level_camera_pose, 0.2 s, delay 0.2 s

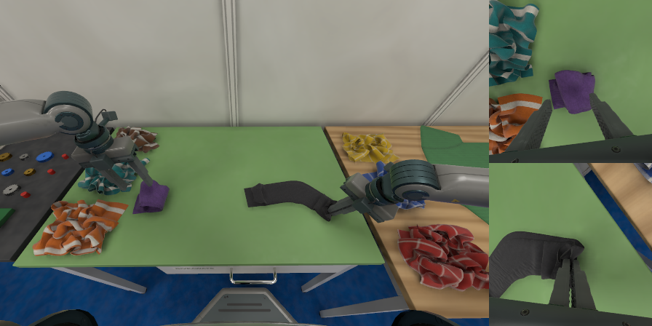R 299 555 285, -22 95 22, 68 31 -66, 4. L -341 467 332, 8 100 2, 99 -8 14, 70. Base. Head 0 48. Camera 1373, 0 74 67, 100 0 0
R575639321478595522568531434004 L415617333508600502599492514070 B500500500 E500500

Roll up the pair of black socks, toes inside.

R575638322484597516570523432000
